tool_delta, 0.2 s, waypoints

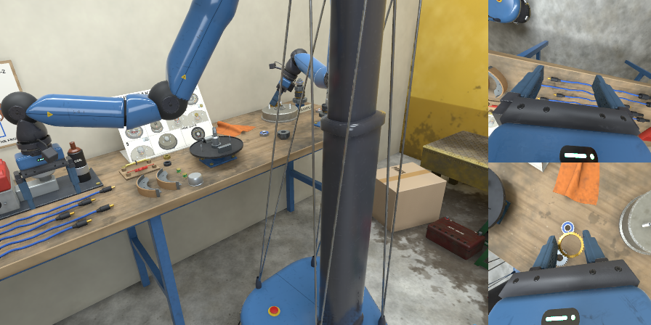R 108 405 1496, -51 85 12, 24 0 97, 49. L -508 388 709, 0 100 0, -79 0 -61, 94. Base. Camera 569, -3 43 90, 100 8 0

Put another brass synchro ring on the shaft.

R481524458494499510490 L500500500 B500500501
